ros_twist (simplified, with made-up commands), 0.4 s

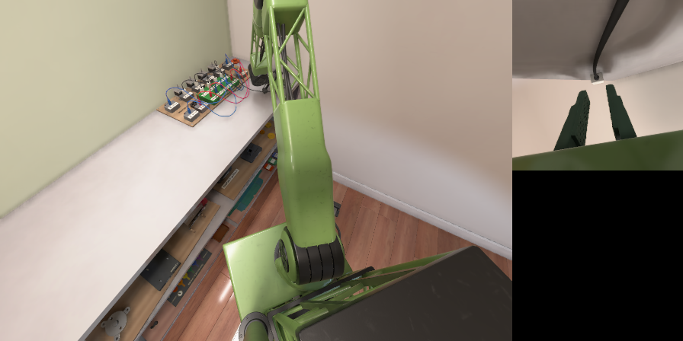R 913 -346 29, 23 -83 -50, 96 27 0, 27. Base. Head -20 55. Camera 7 171 632, 53 -19 -82, -34 -94 0

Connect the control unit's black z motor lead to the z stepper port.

twist: {linear: {x: 0.012, y: -0.027, z: -0.042}, angular: {x: 0.01, y: 0.00, z: -0.14}}
gripper: {position: 0.027}
cmd_vel: {linear: {x: 0.000, y: 0.000}, angular: {z: 0.000}}
head: {pan: 0.00, tilt: 0.00}
